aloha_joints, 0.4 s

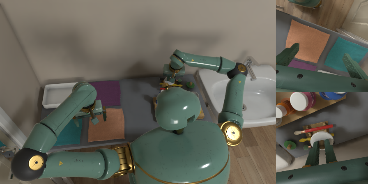R joints 131 37 -96 106 -120 110 -131, 565 -162 126, 22 -6 -97, 29 96 1, 15. L joints 31 128 13 134 164 -98 70, 360 313 181, 0 0 -100, 0 100 0, 110. Torso joints 139. Base. Camera -128 279 996, 58 -21 -79, -27 -96 6
[0.544, 2.230, 0.222, 2.333, 2.860, -1.705, 1.230, 1.00, 2.289, 0.647, -1.679, 1.851, -2.096, 1.924, -2.280, 0.14, 0.139, 0.000, 0.000, 0.000]

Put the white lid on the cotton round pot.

[0.540, 2.230, 0.222, 2.334, 2.856, -1.703, 1.230, 1.00, 2.344, 0.864, -1.667, 2.053, -2.092, 1.993, -2.328, 0.11, 0.140, 0.000, 0.000, 0.000]
